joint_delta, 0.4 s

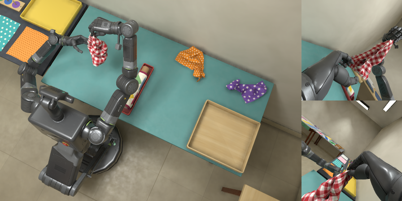R joints 118 9 -31 42 119 -98 -38, 493 -12 510, -12 57 -81, -17 79 58, 0, tips 14 40 126, 22 49 125, 4 50 127, -13 47 122, -28 49 110. L joints 56 45 -30 101 136 -48 31, 488 97 279, -44 -89 9, -90 43 -8, 46, tips 15 -17 124, 21 -77 125, 4 -77 125, -12 -78 122, -28 -80 109. Torso joints 186. Base. Camera -3 -558 1626, 26 11 -96, 42 -91 1

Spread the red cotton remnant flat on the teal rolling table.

R497501500503500501501500t502516495i498493497m501494497r500500500l500500500 L524423501430531417412502t500501500i500499500m500499500r500499500l500499500 T501 B500500500
